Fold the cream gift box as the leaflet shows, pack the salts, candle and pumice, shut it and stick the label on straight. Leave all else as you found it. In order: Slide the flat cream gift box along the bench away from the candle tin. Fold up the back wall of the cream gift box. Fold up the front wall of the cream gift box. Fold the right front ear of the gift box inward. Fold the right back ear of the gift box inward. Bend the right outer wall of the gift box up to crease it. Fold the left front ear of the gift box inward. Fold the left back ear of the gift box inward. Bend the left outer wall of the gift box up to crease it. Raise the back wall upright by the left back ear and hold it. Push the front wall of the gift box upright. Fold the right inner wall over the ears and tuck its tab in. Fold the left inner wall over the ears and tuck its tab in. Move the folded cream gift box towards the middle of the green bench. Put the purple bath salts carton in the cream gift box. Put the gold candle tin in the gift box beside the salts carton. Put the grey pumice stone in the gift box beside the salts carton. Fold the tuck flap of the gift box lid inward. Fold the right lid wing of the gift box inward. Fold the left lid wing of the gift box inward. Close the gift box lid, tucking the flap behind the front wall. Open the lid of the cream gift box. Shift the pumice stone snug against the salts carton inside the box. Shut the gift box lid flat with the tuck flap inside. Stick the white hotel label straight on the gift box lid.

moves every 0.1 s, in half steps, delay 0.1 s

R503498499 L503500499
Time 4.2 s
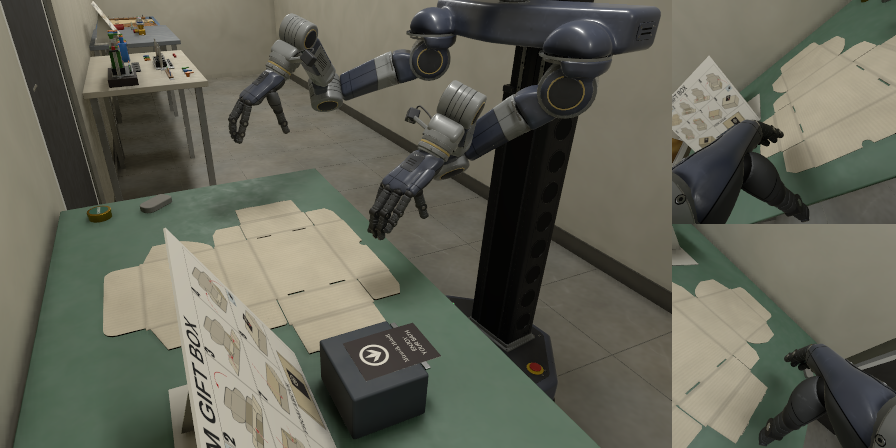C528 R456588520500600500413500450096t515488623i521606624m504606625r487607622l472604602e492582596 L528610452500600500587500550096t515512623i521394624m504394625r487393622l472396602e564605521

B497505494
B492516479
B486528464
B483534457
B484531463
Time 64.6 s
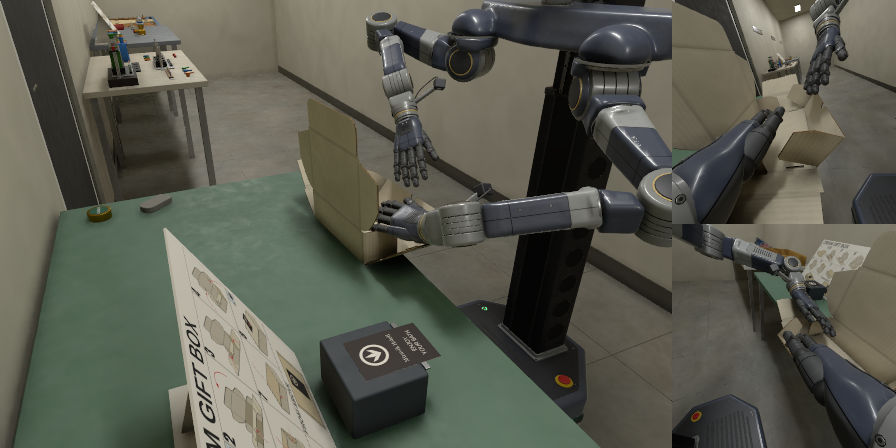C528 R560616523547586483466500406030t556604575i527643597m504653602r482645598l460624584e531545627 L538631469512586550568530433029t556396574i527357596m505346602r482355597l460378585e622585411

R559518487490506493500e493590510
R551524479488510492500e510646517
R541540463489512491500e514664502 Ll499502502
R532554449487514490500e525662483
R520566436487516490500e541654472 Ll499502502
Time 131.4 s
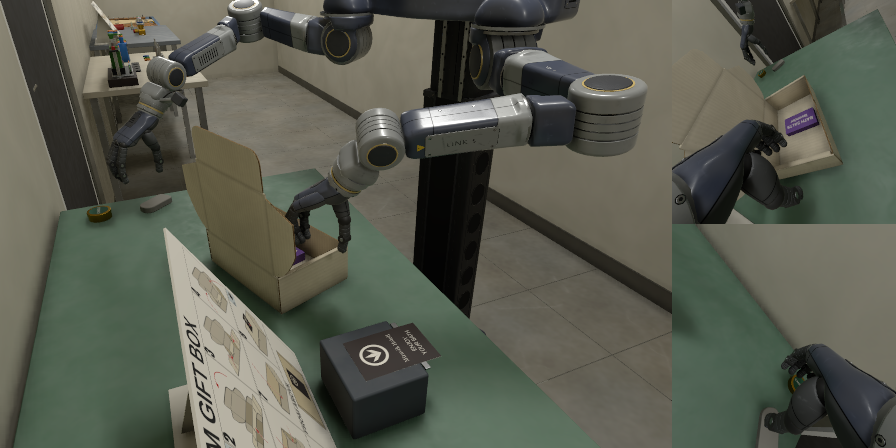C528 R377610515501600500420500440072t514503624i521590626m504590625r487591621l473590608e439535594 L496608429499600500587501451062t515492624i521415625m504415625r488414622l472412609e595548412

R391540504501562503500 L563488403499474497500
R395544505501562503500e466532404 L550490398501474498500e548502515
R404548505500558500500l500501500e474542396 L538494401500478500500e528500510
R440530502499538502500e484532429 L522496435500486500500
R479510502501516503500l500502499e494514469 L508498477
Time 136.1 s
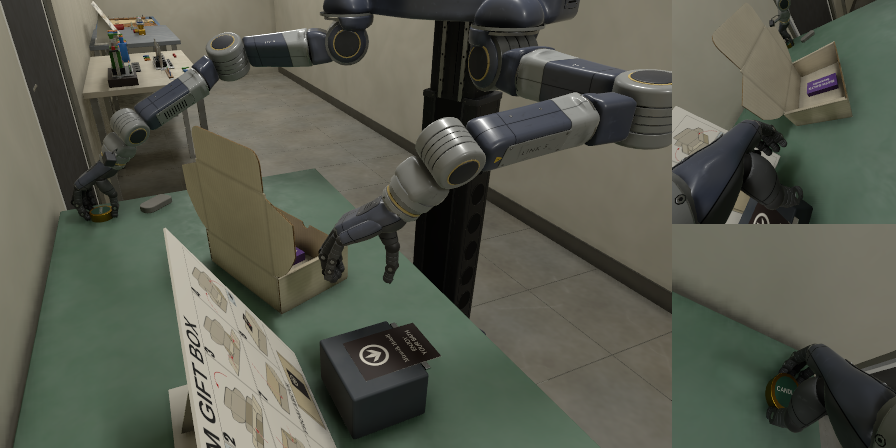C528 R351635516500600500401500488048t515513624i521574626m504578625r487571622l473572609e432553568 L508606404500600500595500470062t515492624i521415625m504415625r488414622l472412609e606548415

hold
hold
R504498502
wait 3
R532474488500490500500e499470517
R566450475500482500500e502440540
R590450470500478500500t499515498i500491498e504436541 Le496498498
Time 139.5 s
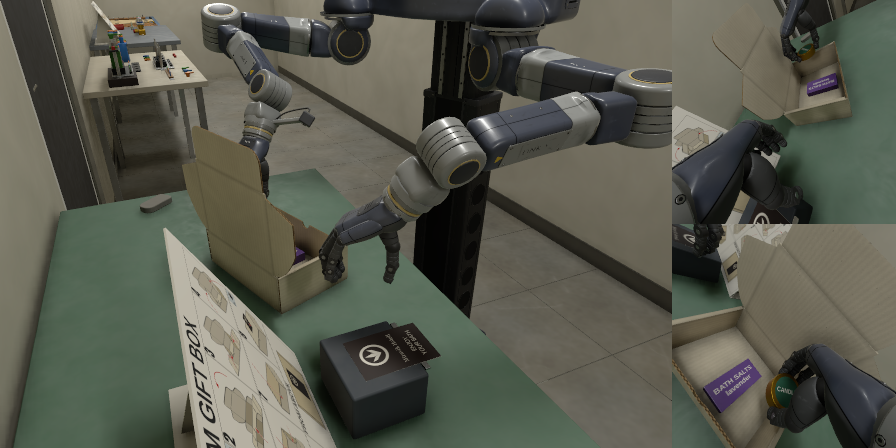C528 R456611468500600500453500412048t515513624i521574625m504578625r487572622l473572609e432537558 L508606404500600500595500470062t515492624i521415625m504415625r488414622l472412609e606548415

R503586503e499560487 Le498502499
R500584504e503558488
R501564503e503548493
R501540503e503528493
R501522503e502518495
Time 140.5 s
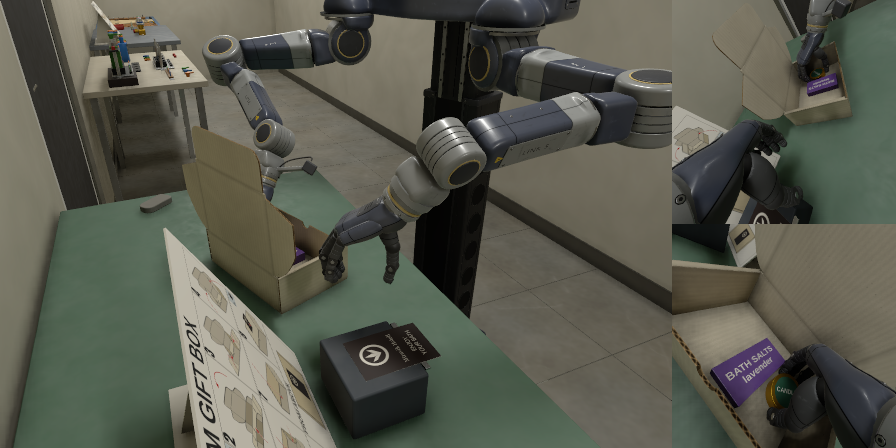C528 R456635468500600500453500412052t515511624i521576626m504579625r487573622l472573609e432553556 L508606404500600500595500470062t515492624i521415625m504415625r488414622l472412609e606548415

Rt500496500i500504500m500504500r500505500l500505500
Rt500498500i500506500r500506500l500506500
Rt500501500m500501500r500508500l500509500
hold
hold
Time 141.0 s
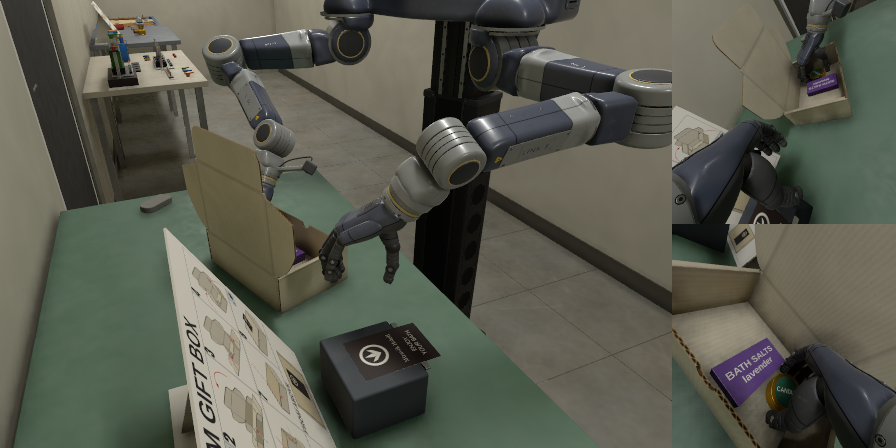C528 R456635468500600500453500412058t515509624i521582626m504583625r487582622l472584609e432553556 L508606404500600500595500470062t515492624i521415625m504415625r488414622l472412609e606548415

Ri500501500
hold
R499500502i500501500
hold
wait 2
R501446503t500501500
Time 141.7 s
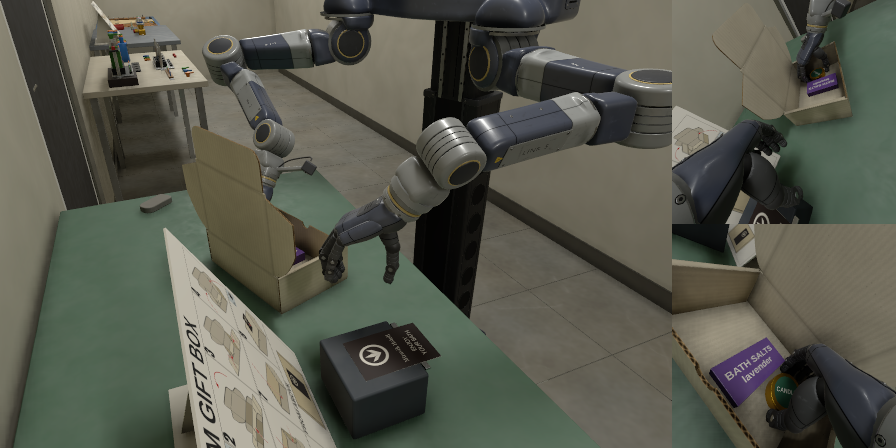C528 R456635468500600500453500412058t515510624i521583626m504583625r487583622l472585609e432553556 L508606404500600500595500470062t515492624i521415625m504415625r488414622l472412609e606548415

R498398505500502500500l500501500e494424508
R489392524500512500500e498420523
R478414545500524500500t500499500m500501500e501438542
R456444570500538500500e504460559
R435472587500548500500i500501500r500501500l500501500e508476571
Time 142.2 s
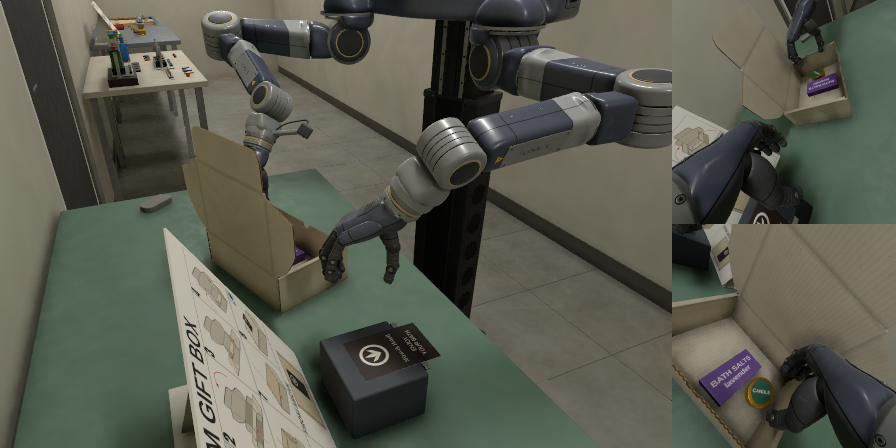C528 R453614473500600499445500416058t515510624i521583626m504583625r487583622l472586609e431538562 L508606404500600500595500470062t515492624i521415625m504415625r488414622l472412609e606548415

R420488591501554498500m500501500e511488573
R413494586501554498500i500501500m500501500r500502500e514496566
R409500580502554501500i500501500m500501500e513500554
R406504574502554501500e512502542
R403510570500554500500e510506535
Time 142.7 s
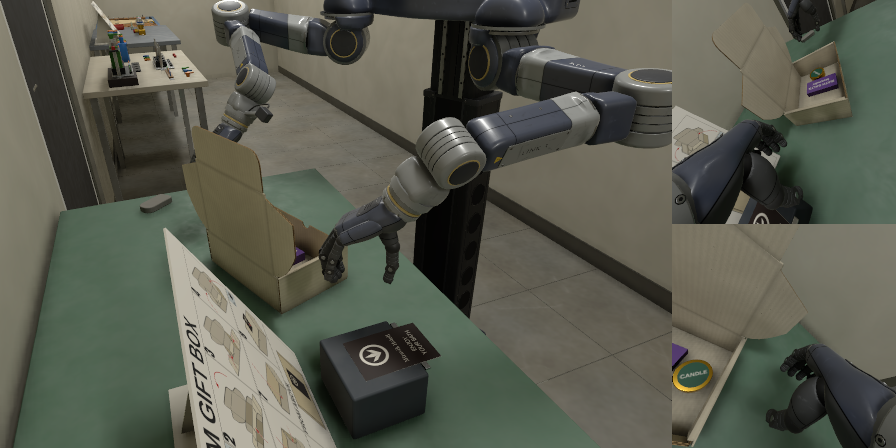C528 R431610496500600500412500453060t515510624i521584626m504584625r487585622l472587609e434534581 L508606404500600500595500470062t515492624i521415625m504415625r488414622l472412609e606548415

R404514569500554500500e507510527
R402516568502554501500e503512512
R402518568502554501500e501516507
R404522569499554502500e500520504
R404524567499552502500e497524497
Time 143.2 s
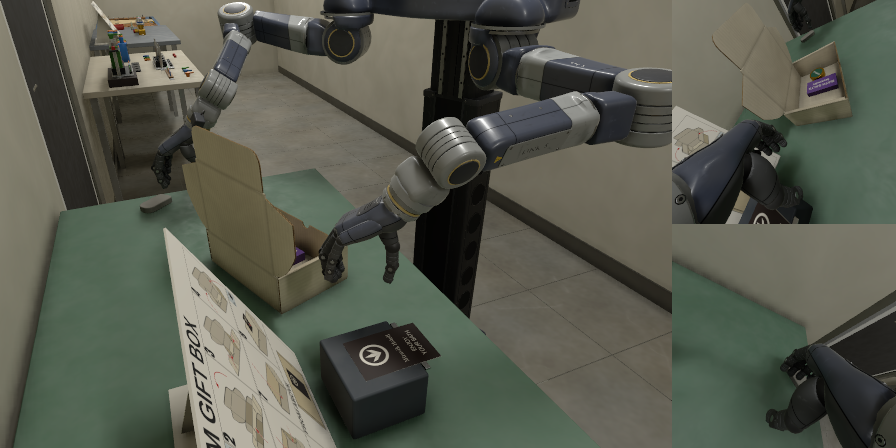C528 R401615516501600500400501508060t515510624i521584626m504584625r487585622l472587609e436538589 L508606404500600500595500470062t515492624i521415625m504415625r488414622l472412609e606548415

R408528568502552501500e493528486
R419532564502550501500e492530483
R452520540501532503500e497520488
R487506514e497506492
R502498501
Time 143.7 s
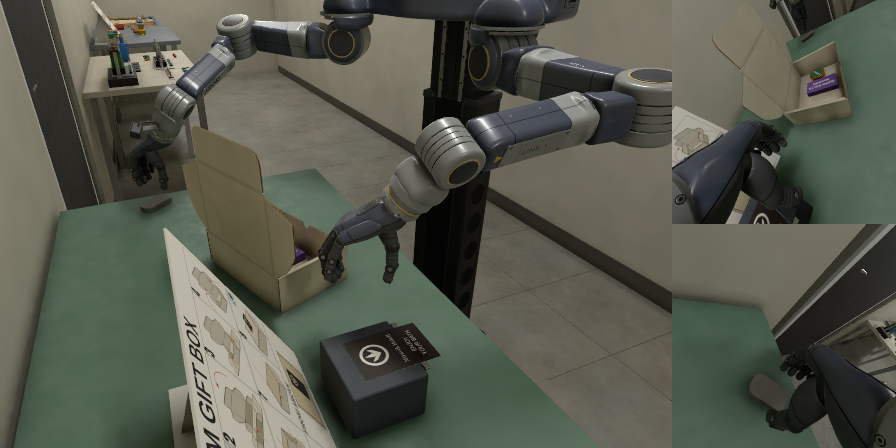C528 R381622530500600500411500546060t515510624i521584626m504584625r487585622l472587609e435544586 L508606404500600500595500470062t515492624i521415625m504415625r488414622l472412609e606548415

hold
R503502499
R502522501
R502542501
R501550498
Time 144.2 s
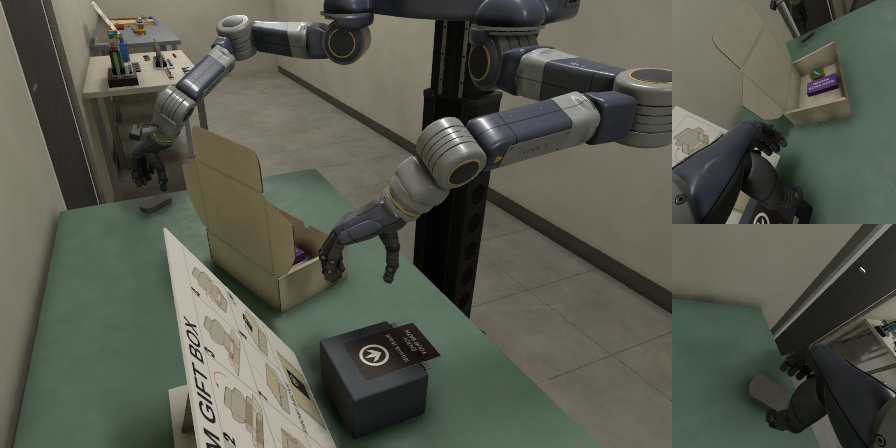C528 R381624530500600500411500546060t515510624i521584626m504584625r487585622l472587609e435545586 L508606404500600500595500470062t515492624i521415625m504415625r488414622l472412609e606548415

R502550501
R501538503e499520488
R502522501e498508490
R502508501498502499500
hold
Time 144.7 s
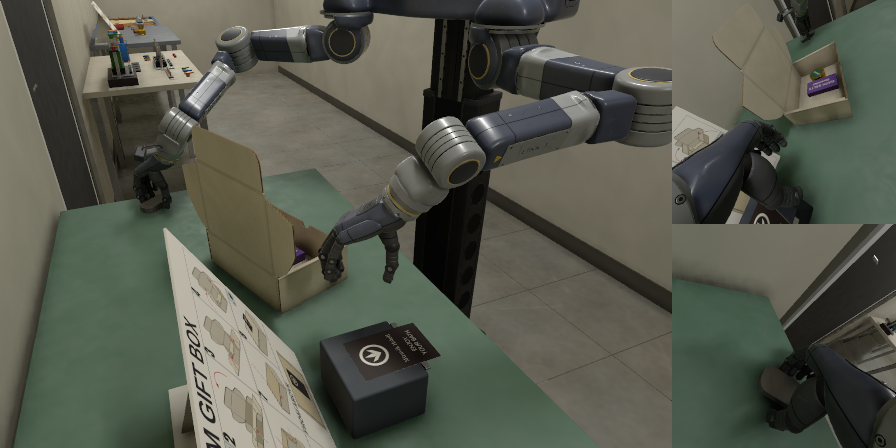C528 R381636530500600500411500546060t515510624i521584626m504584625r487585622l472587609e435551584 L508607404500600500595500470062t515492624i521415625m504415625r488414622l472412609e606548415

R502498501500500500500
Rt500504500i500496500m500496500r500496500l500496500
R502498501t500505500m500495500r500495500
Rt500505500i500495500m500495500r500495500l500496500
Rt500504500i500495500m500495500r500495500l500496500
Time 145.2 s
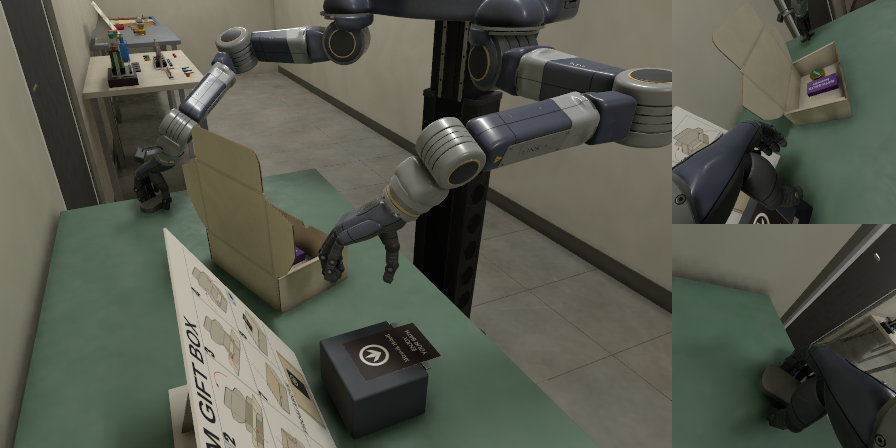C528 R381635530500600500411500546054t515512624i521582626m504581625r487582622l472583609e435551584 L508606404500600500595500470062t515492624i521415625m504415625r488414622l472412609e606548415

Rt500504500i500495500m500495500r500495500l500496500
Rt500504500i500495500m500495500r500495500l500496500
Rt500504500i500494500m500495500r500495500l500496500
Rt500504500i500494500m500495500r500495500l500496500
Rt500501500i500499500m500500499r500494500l500494500
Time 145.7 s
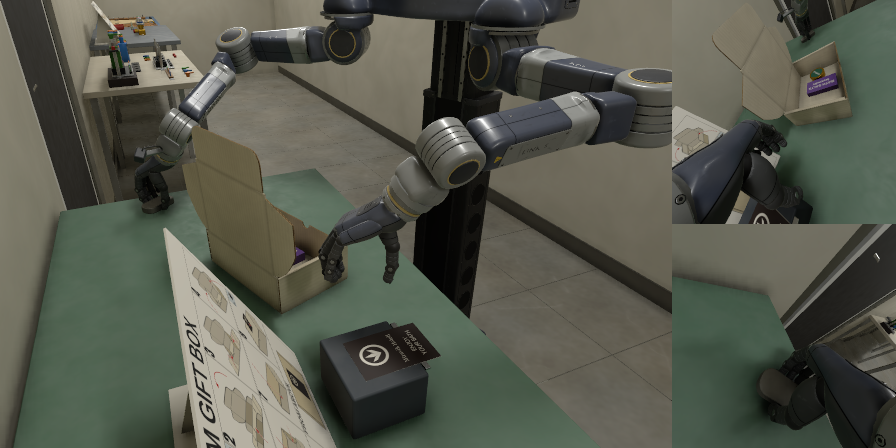C528 R381635530500600500411500546042t515517625i521574626m504574625r487574622l472577609e435551584 L508606404500600500595500470062t515492624i521415625m504415625r488414622l472412609e606548415

Rt501507499i500498499m500500499l500495500
Rt501513498i500495499m500499500r500498499
Rt501515498i500494499m500497500r501498499
Rt500514498i500492499m500496500l500499500
Rm500496499r501498500l500498500
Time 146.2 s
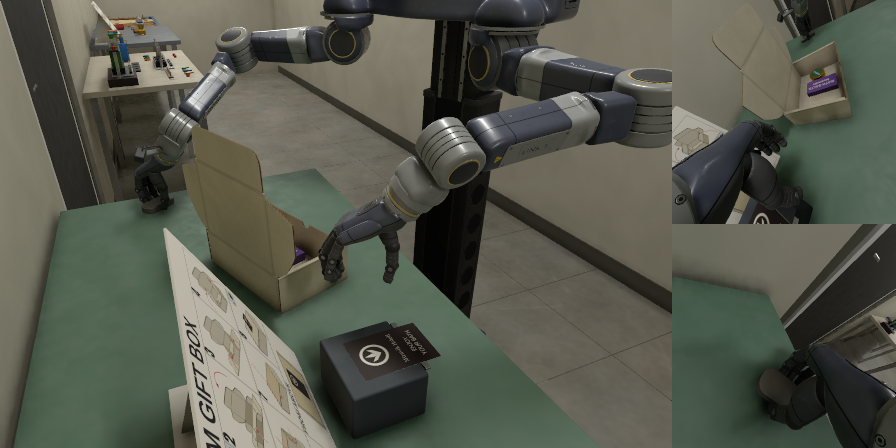C528 R381635530500600500411500546040t516519625i521574626m504573625r487572622l472571609e435551584 L508606404500600500595500470062t515492624i521415625m504415625r488414622l472412609e606548415

hold
Rt499514497
hold
R505496498500498500500
R527474479500490500500
R552450457500482500500
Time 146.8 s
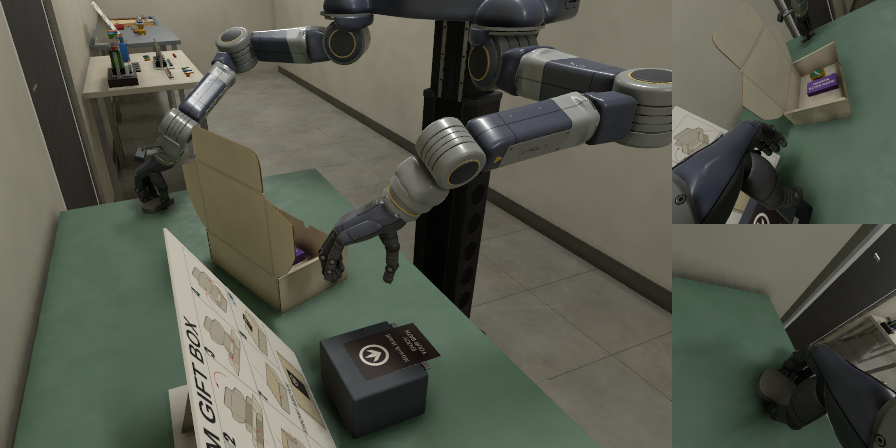C528 R382635530500600500411500545040t515519624i521573626m504573625r488572622l472569609e435551584 L508606404500600500595500470062t515492624i521415625m504415625r488414622l472412609e606548415

R572446442500476500500e495466491
R581454436500472500500e493468482
R584460435500470500500e492476479
R584460435500470500500e494480475
R586460435500470500500e492482468
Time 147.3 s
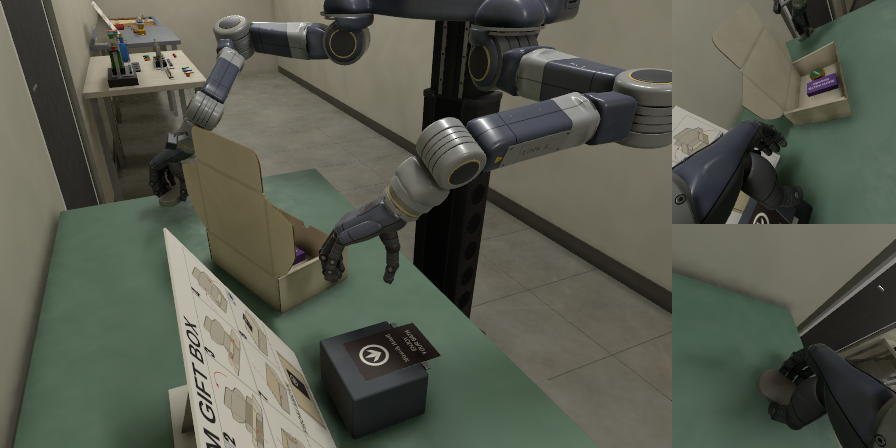C528 R403622513500600500402500521040t515519624i521573626m504573625r488572622l472569609e433542580 L508606404500600500595500470062t515492624i521415625m504415625r488414622l472412609e606548415

R587460438500472500500e491480465
R588462436499472497500e492484459
R586464435499470497500e493486451
R587468434500470500500e494490440
R587470434500470500500e496490430
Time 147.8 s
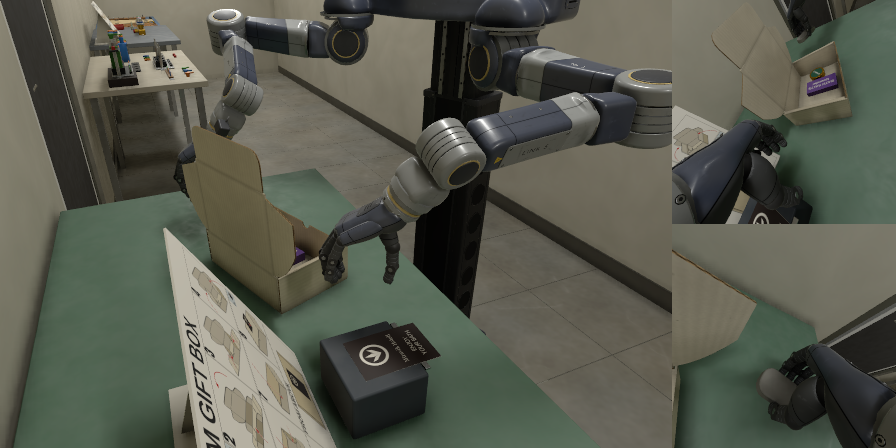C528 R424613497500600500400500496040t515519624i521573626m504573625r488572622l472569609e432539571 L508607404500600500595500470062t515492624i521415625m504415625r488414622l472412609e606548415

R588476432500472500500e498496427
R586482429500472500500e503500420
R585488427500470500500e509504416
R584488426498470499500e513504418
R582494425499470497500e517506418
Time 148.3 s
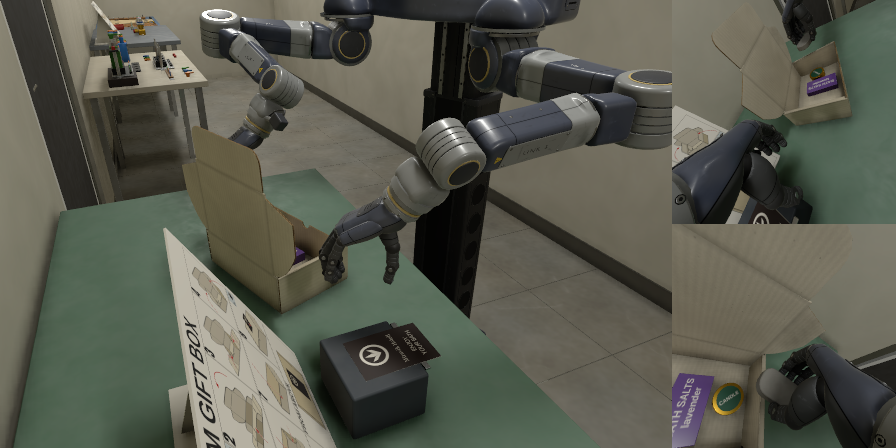C528 R448607477499600500405499468040t515519624i521573626m504573625r488572622l472569609e432537550 L508607404500600500595500470062t515492624i521415625m504415625r488414622l472412609e606548415

R581500422498470499500e525508415
R580506420500470500500e532512414
R578506419500472500500e533512421
R575512420498472499500e538514425
R568518427498472499500e537518438
